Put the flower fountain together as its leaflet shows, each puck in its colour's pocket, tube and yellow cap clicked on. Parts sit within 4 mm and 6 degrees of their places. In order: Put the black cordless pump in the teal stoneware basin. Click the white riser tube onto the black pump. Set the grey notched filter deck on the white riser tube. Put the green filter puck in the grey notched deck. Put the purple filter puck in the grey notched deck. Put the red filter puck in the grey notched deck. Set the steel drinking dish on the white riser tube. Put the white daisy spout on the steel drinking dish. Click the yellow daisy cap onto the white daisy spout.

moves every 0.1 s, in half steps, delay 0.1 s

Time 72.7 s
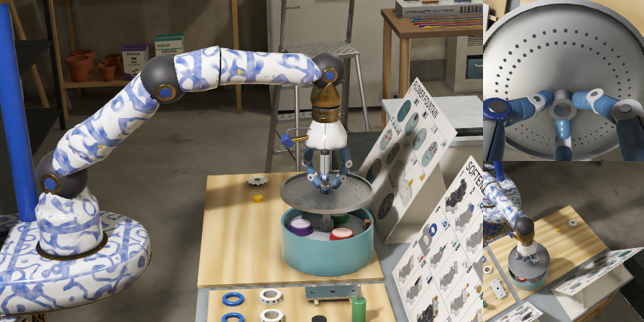C522 R536673644500600500517500599022t500480646i515510646m483509646e455610638

R500498500
hold
hold
R500504500
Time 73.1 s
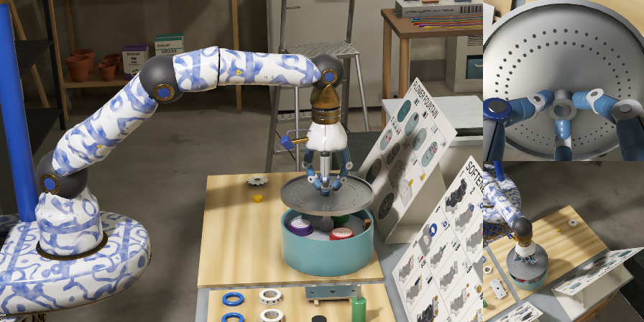C522 R536673643500600500517500599022t500480646i515510646m483509646e455610638

R499510499
R499512499i483488490m521489488
R499510499499500499500
R499508501
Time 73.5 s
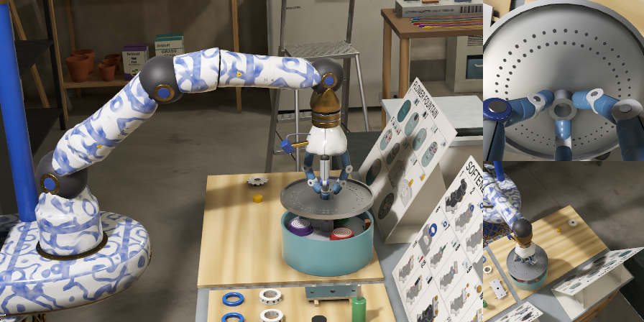C522 R536676643501600499517501599022t500480646i516510646m483510646e455609637

R499508501
R500512500
R500516500
R500522500
